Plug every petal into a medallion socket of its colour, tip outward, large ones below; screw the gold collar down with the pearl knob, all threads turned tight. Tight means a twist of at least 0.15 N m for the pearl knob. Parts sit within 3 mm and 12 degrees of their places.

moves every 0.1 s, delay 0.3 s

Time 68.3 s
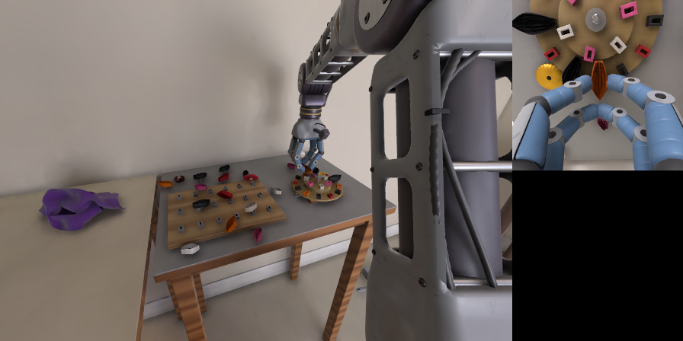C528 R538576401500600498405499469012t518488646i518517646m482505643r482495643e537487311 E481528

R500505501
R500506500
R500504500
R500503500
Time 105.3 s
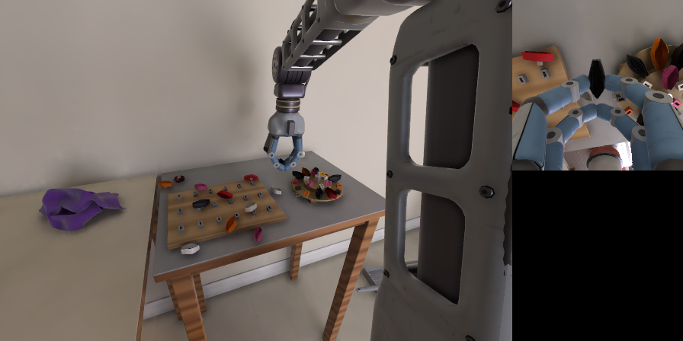C528 R526567381499600500597501523012t519485646i518514646m482504643r482494643e534479291 E481528

R556508478500470499500
R543516484499477499500
R525519492499487499500
R509517497500495499500
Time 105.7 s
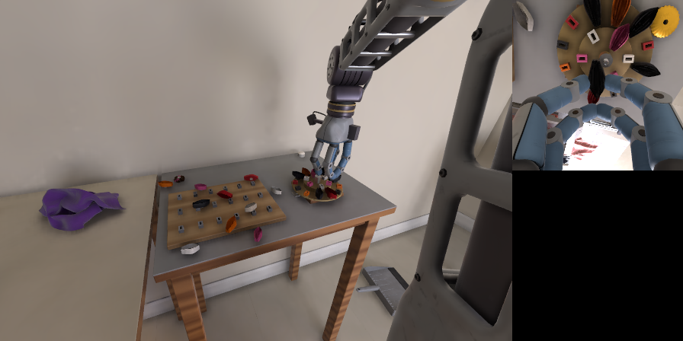C528 R553568370499600499575501566012t519485646i518514646m482504643r482494643e540477282 E481528

R501510499
hold
R500500501
hold
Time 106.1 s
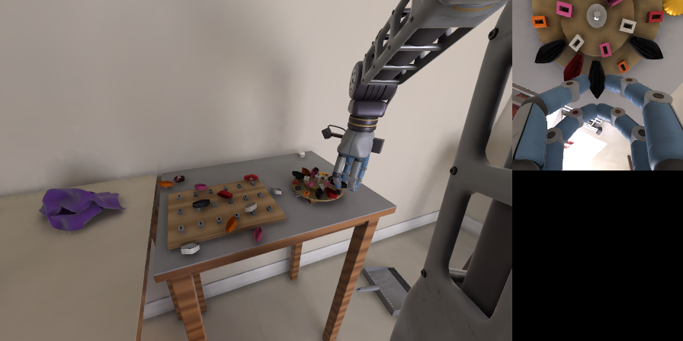C528 R559575368499600499567501575012t519485646i518514646m482504643r482494643e541477283 E481528

hold
hold
R501501500499500501500
R502503500
R502504500
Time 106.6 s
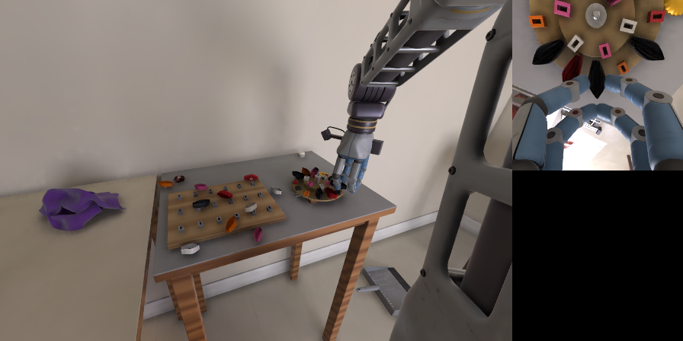C528 R559575368500600499567501575012t519485646i518514646m482504643r482494643e541477283 E481528

R501504499
R501505499
R500506500
R500505500
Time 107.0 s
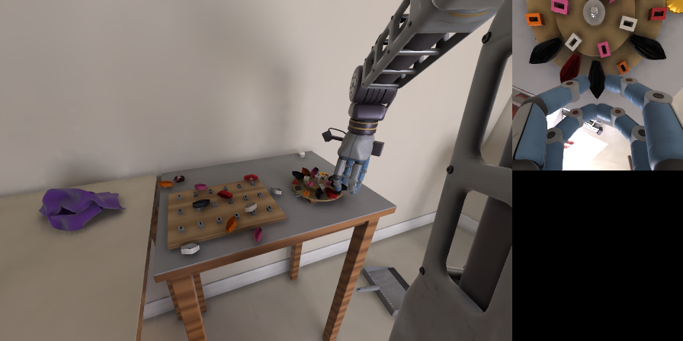C528 R560577368499600498567503574012t519485646i518514646m482504643r482494643e542478284 E481528

R500503500
hold
hold
hold
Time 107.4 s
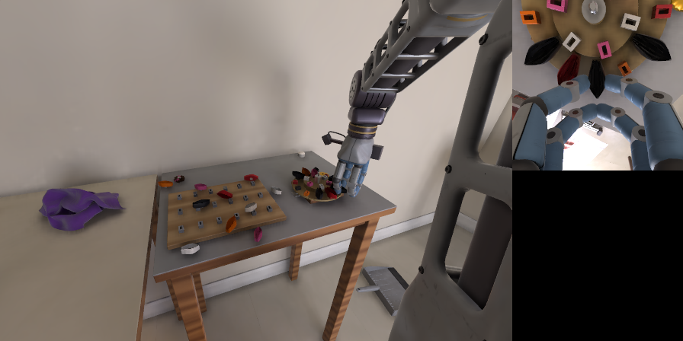C528 R560579368499600498567502575012t519485646i518514646m482504643r482494643e542478285 E481528

Rt500512495i500481492m500486493r500514493
Rt500499500i500499500m500499500r500501500
Ri500501500m500501500r500499500
hold
R500501500t500500499i500500499m500500499r500500499
Rt500499500i500500499m500500499r500500499
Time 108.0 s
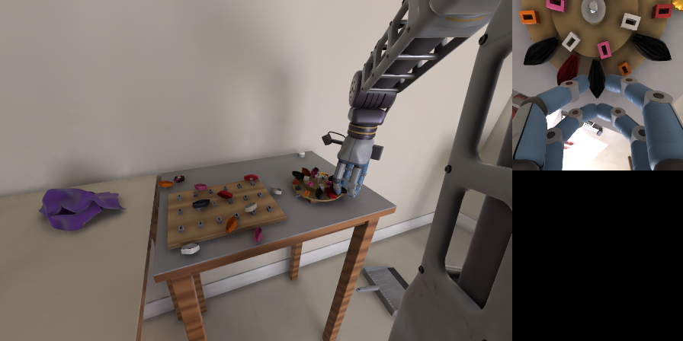C528 R560578368499600498567502574016t519484646i518516646m482505644r482492644e542478285 E481528

Rt500496500i500502500m500502500r500498500
R500499500t500495500i500503500r500498500
R499490500m500502500
R495482499500499500500t500496501i500501500
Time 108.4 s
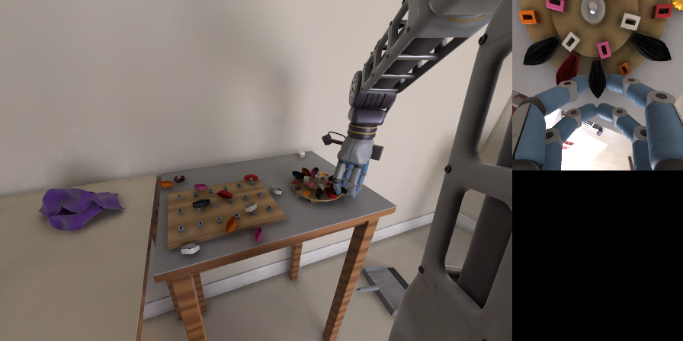C528 R560579368499600498567502574017t519484646i518517646m482506644r482491644e542478285 E481528

R481481498499492498500t500497501i500499500
R465486497498485497500t500500501i500499500m500507501r500495501
R447492495497479496500t500502500m500509502r500493502
R436497493498474494500i500501500m500509502r500493502
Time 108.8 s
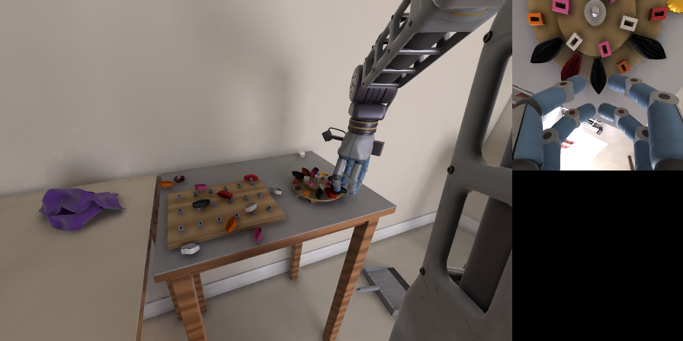C528 R558574368499600498565502576024t519479646i518519646m482508644r482490644e541477282 E481528

R430499493498471494500m500506502r500495502
R430499493498471494500t500501500
R429500493499472494500m500502501
R429500493500472494500r500499500
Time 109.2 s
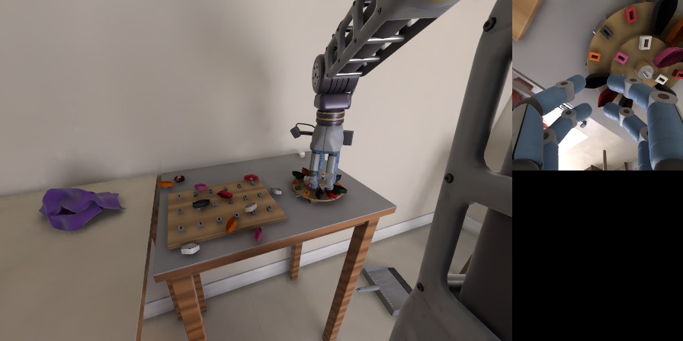C528 R532571365510599496531501595023t519480646i518519646m482517646r482483646e535476279 E481528

R429499492501471494500
R428499492501471495500
R428500492502472495500
R432501492502474495500
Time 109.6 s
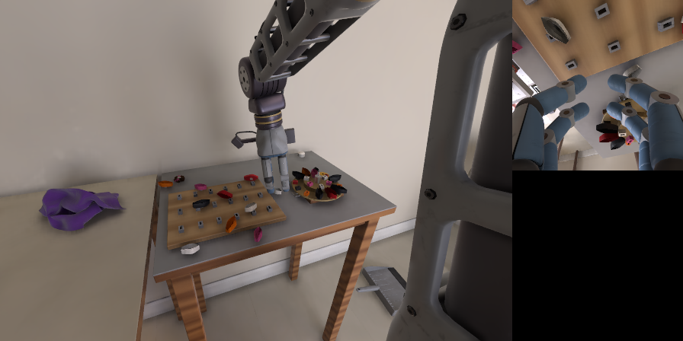C528 R502570363521598502489501599022t519481646i518519646m482519647r482481646e527477281 E481528

R447502493502479496500
R465503495501486498500
R483502498501493500500
hold
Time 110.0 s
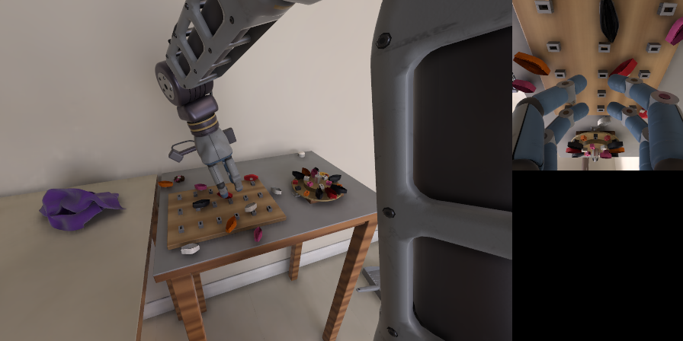C528 R476570360526596512456501590022t519481646i518519646m482519647r482481646e517479284 E481528

R500500500
hold
R500501500t500497500i500502500m500503500r500497500
R500505501
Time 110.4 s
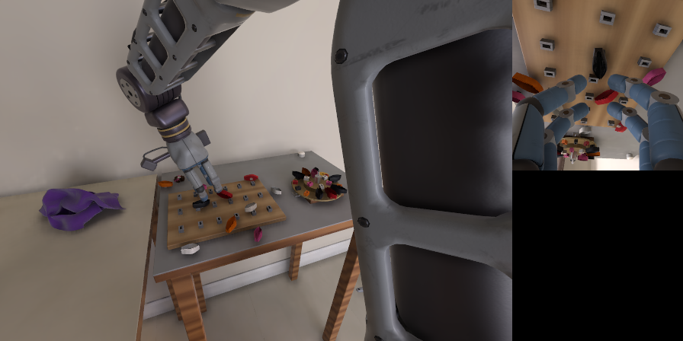C528 R470571360525596516448500585022t519481646i518519646m482519647r482481646e515480285 E481528

R499511501500501500500m500503500
R499514501
R500514500i500501500
R500511500
R500508500
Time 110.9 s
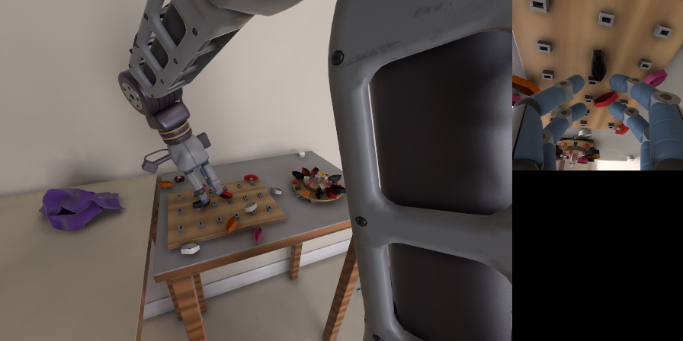C528 R470575360525596515449500586027t519478646i518521646m482522647r482478646e514480286 E481528

R500504500
hold
hold
Rt500501500i500499500m500498500r500501500
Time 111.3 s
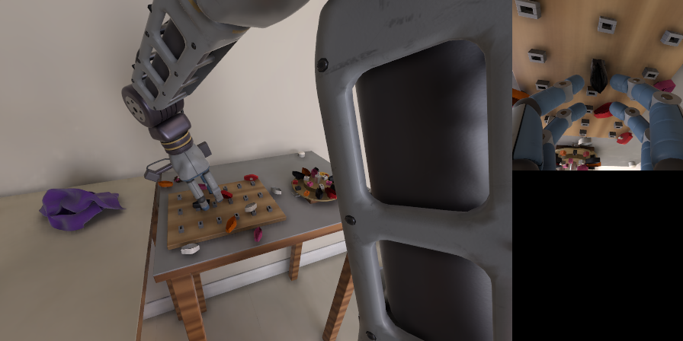C528 R470578360525596515449500586028t519478646i518522646m482522647r482478646e513481287 E481528

Rt500504500i500496500m500495500r500505500
Rm500495500
Rt500504500i500496500m500495500
Rt500504500i500496500m500495500r500505500
R500499500t500504500i500496500m500495500
R501490500500501500500t500504500i500496500m500494500r500505500
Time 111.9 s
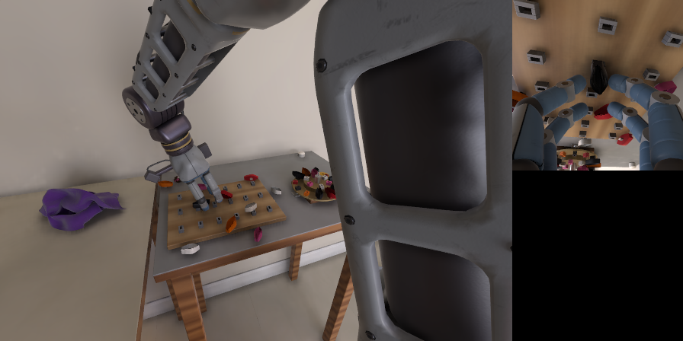C528 R470578360525596515449500586020t519482646i518518646m482517647r482482646e513481287 E481528

R503481501500505500500t500499500i500501500m500495500r500505500
R511482502500517500500t500501500i500499500m500499500r500501500
R521488504500531500500t500510496i500485494m500487494r500512494
R529494505500543500500t500519491i500472487m500476486r500523487
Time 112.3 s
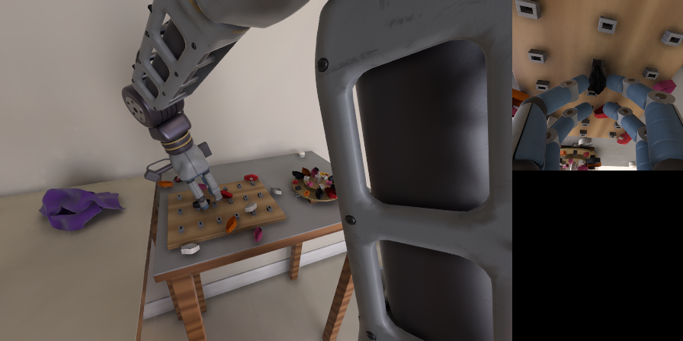C528 R470574360526596515451500587017t519484647i518517647m482511647r482487647e514480286 E481528

R534498505500551500500t500524487i500465480m500469480r500530481
R535500506499554500500i500466481m500474483r500526484
R534500507500555500500
R533500507500555500500r500525485
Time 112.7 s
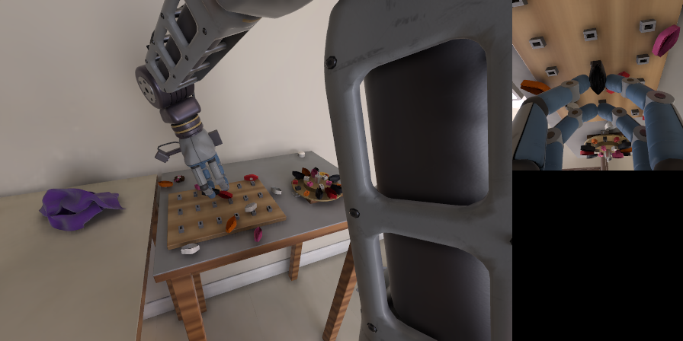C528 R481571361529596498508500600013t519486646i518515646m482504643r482494643e516481290 E481528

R533500507500555500500
R532500508500555500500
R531500509500555499500
R531500511500555499500
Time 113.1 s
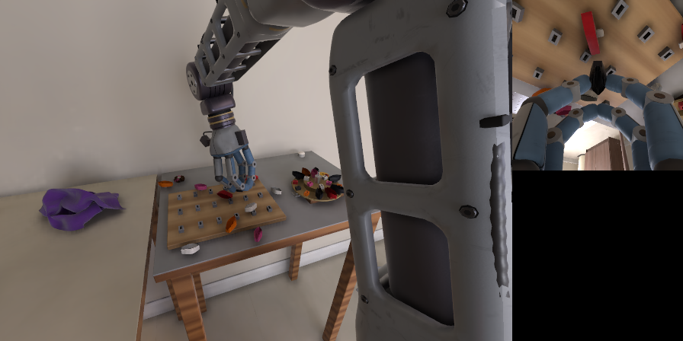C528 R495571363518596477578500562012t519487645i518515646m482504643r482494643e521482296 E481528

R531501512500554500500
R531500512500554500500
R532500512500555500500
R532500514500555500500
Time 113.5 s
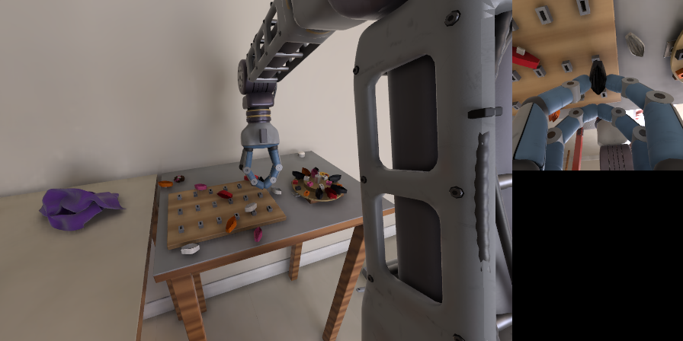C528 R508571367496595470599499486012t519487645i518515646m482504643r482494643e529482298 E481528

R531500514500553500500
R526501512500543500500
R519503508500531500500
R510506505500517500500
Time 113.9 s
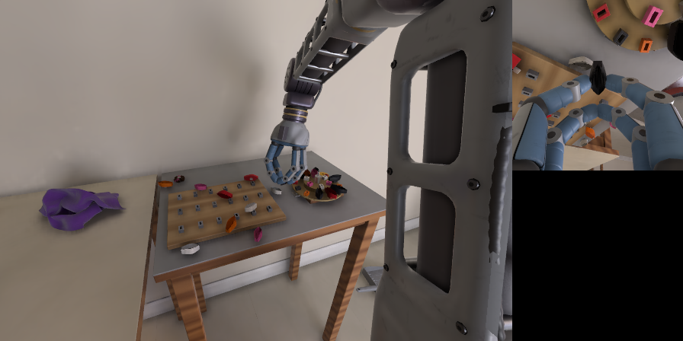C528 R519571372478595479566499425012t519487645i518515646m482504643r482494643e537480295 E481528

R503508501
R500507500
R500502500
hold
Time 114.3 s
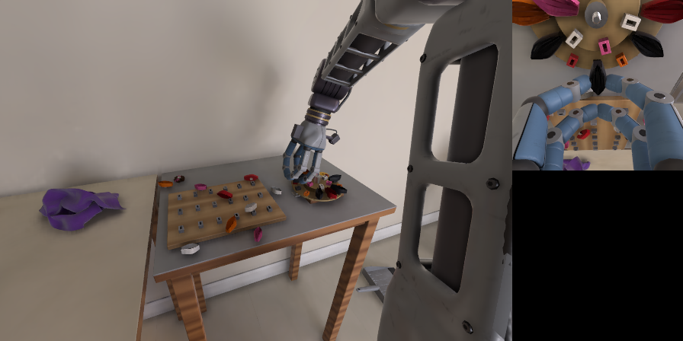C528 R526573376471595489531499405012t519487645i518515646m482504643r482494643e539480294 E481528

hold
R499501499500502500500
R499503499500504500500
R499504499
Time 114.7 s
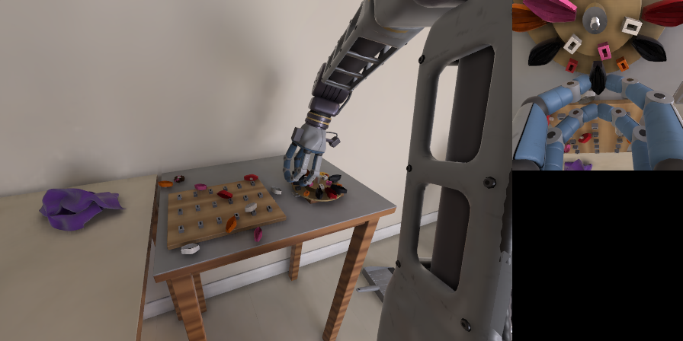C528 R526574376471595489532499405012t519487645i518515646m482504643r482494643e539480294 E481528

R498504499500501500500
R499505500
R500506500
R500506500
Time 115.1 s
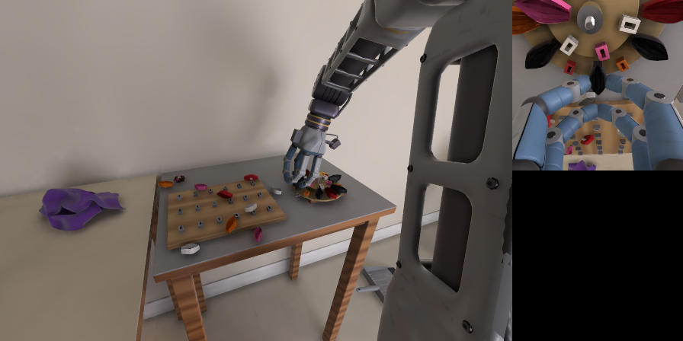C528 R525575375471595490528499404012t519487645i518515646m482504643r482494643e539480294 E481528

R500507500
hold
Rt500521490
hold
hold
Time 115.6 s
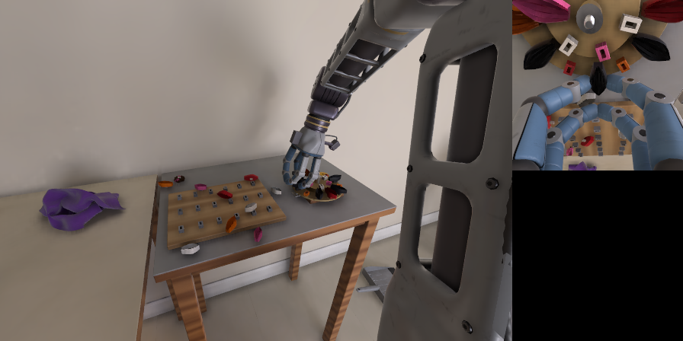C528 R526576375472595491528499404012t519487645i518515646m482504643r482494643e539480294 E481528

R500501500
R500496500
R501497500
R502498501
R501501501
R499503500
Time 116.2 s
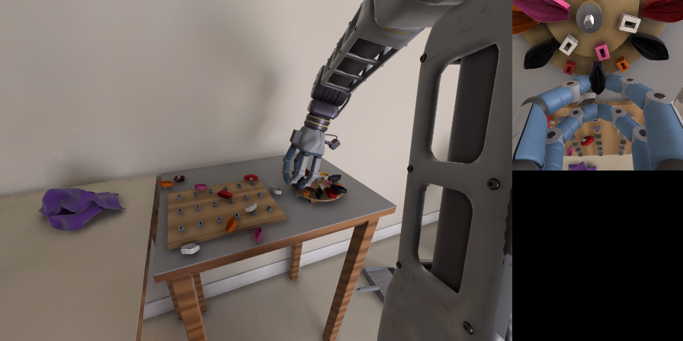C528 R526574375471595490528499404012t519486646i518515646m482504643r482494643e539480294 E481528

R499505499
R500506500
R500506500
R500507500
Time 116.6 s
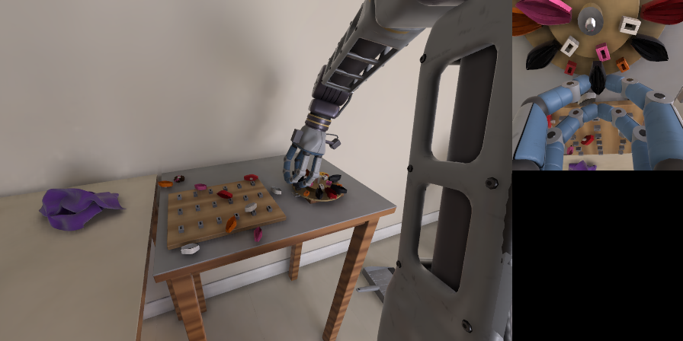C528 R526575375471595490528499404012t519486646i518515646m482504643r482494643e539480294 E481528

hold
hold
R500501500
R500496499
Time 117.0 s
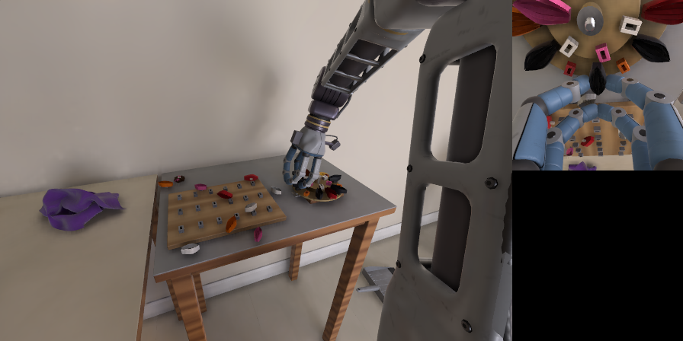C528 R526576376471595491528499404012t519486646i518515645m482504643r482494643e539480294 E481528

R499496499t500523489
R499498500
R498502500
R498503499
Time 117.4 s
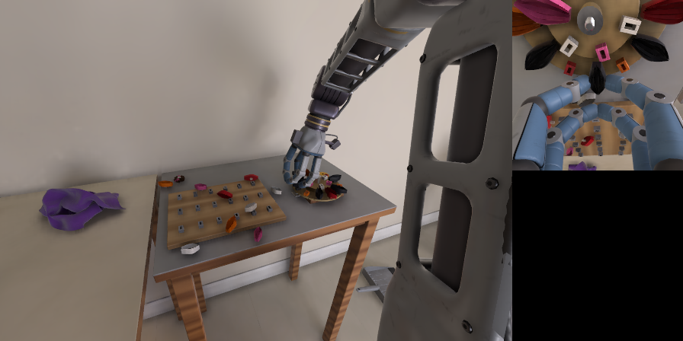C528 R526575375471595490528499404012t519486646i518515646m482504643r482494643e539480293 E481528

R499505500
R500505500
R500506500
R500507500
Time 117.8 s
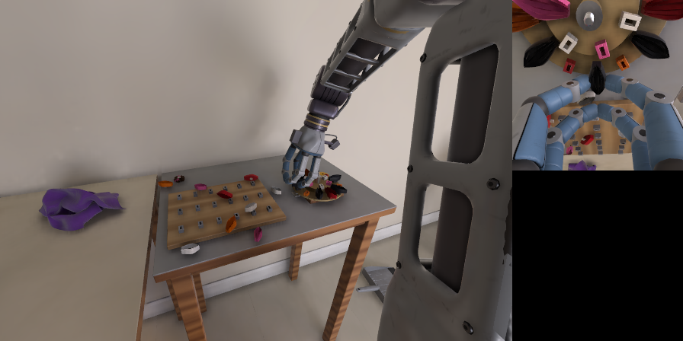C528 R525575375471595490528499404012t519486646i518515645m482504643r482494643e539480294 E481528

hold
hold
R500501500
R500496500
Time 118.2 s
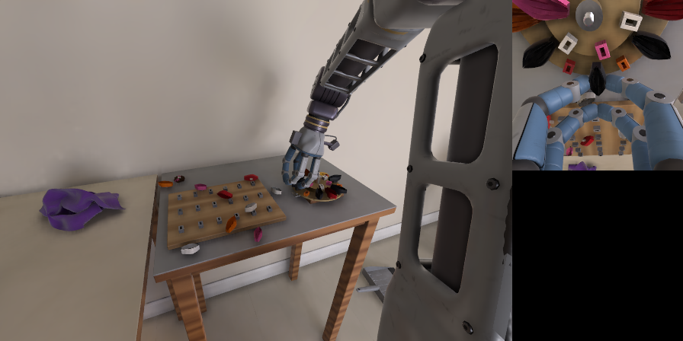C528 R525576375471595491528499404012t518486646i518514645m482504643r482494643e539480294 E481528

R501496500
R503498500
R502502500
R499504499
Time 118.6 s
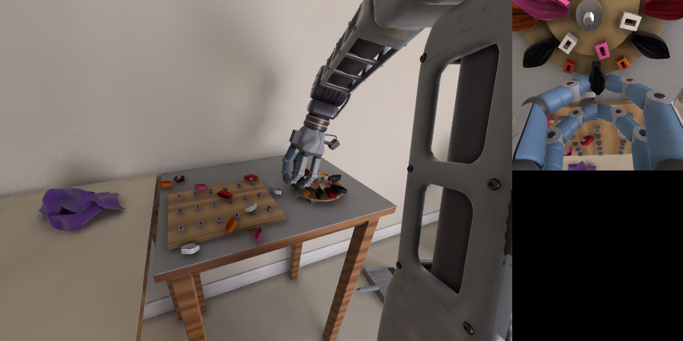C528 R525575375471595490528499404012t519486646i518514645m482504643r482494643e539480293 E481528

R499505499
R500505500
R500506500
R500507500
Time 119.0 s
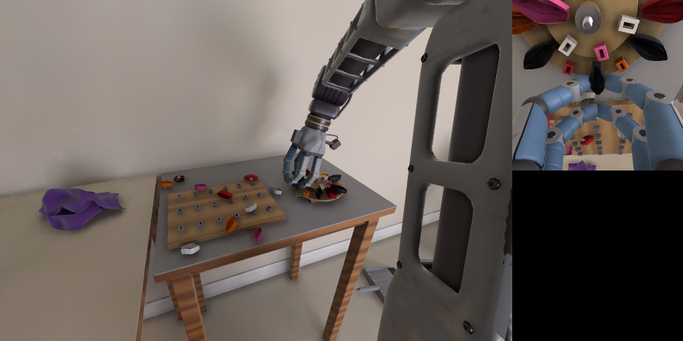C528 R526575375471595490528499404012t519486646i518514645m482504643r482494643e539480294 E481528

hold
hold
R499501500
R499496500
R500496501
